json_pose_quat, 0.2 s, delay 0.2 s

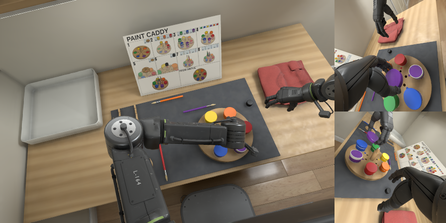R 430 -271 151, 0 1 -100, 50 87 0, 66, tips 12 0 105, 20 79 105, 5 79 105, -8 34 55, -18 33 50. L 368 -64 156, -9 11 -99, -71 69 15, 46, tips 13 -10 105, 20 -68 105, 4 -69 105, -9 -36 47, -18 -35 42. Base. Camera 195 154 894, 40 0 -91, -22 -97 -9
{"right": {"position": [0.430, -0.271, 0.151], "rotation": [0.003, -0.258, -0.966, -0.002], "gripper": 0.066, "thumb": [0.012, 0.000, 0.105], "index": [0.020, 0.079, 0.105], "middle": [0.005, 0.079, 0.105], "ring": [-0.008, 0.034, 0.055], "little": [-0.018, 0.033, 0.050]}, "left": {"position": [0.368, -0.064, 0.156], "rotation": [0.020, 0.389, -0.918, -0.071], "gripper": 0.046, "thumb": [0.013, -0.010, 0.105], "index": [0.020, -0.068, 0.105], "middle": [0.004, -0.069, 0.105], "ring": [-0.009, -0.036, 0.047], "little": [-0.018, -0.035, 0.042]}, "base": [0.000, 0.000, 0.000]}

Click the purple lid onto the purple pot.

{"right": {"middle": [0.005, 0.078, 0.105]}, "left": {"position": [0.336, -0.112, 0.104], "rotation": [0.028, 0.344, -0.936, -0.075], "gripper": 0.031, "thumb": [0.017, -0.056, 0.087], "index": [0.018, -0.044, 0.099], "middle": [0.004, -0.043, 0.097], "ring": [-0.009, -0.036, 0.046], "little": [-0.018, -0.035, 0.043]}}
